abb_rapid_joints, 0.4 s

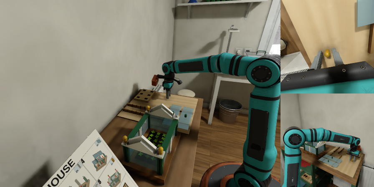R joints 33 5 102 0 73 -27, 591 -350 32, -1 0 -100, 10 99 0, 33. Camera 423 697 620, 31 -83 -47, -94 -33 -4
MoveAbsJ [33.4,5.0,102.3,-0.1,72.9,-27.4], vmax, fine, tool0;
g_MoveTo 32.5;

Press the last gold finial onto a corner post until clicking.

MoveAbsJ [33.5,5.0,103.1,0.2,71.7,-27.6], vmax, fine, tool0;
